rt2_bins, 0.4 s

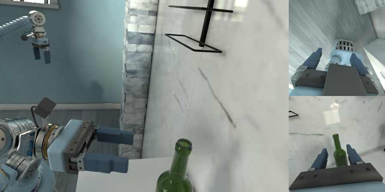R 73 -708 272, 50 -86 1, -86 -50 -2, 61. L 424 202 183, 0 0 -100, 0 -100 0, 94. Camera -146 -876 519, 76 48 -43, 57 -82 9

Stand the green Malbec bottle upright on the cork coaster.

1 128 128 128 128 128 128 90 128 128 128 128 128 128 0
